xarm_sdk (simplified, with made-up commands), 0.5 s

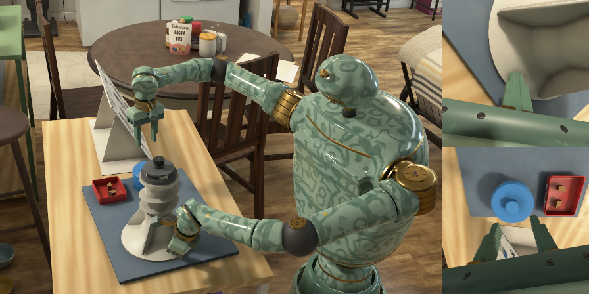R 457 -521 190, -1 0 -100, 99 10 -1, 47. L 542 -155 37, 0 -44 -90, -74 -61 30, 0. Base. Camera 1144 952 1126, -48 -72 -51, -85 53 5
right.set_servo_cartesian([457.5, -520.9, 190.5, -179.6, 0.1, 95.7])
right.set_gripper_position(360)
left.set_servo_cartesian([541.6, -155.0, 36.7, 161.5, -19.0, -44.3])
left.set_gripper_position(0)
base.move(0.0, 0.0, 0.0)

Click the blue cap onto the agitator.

right.set_servo_cartesian([457.1, -521.4, 123.6, -180.0, 0.1, 95.7])
left.set_servo_cartesian([541.9, -155.2, 36.1, 161.5, -19.0, -44.2])
base.move(0.1, 0.0, 0.0)
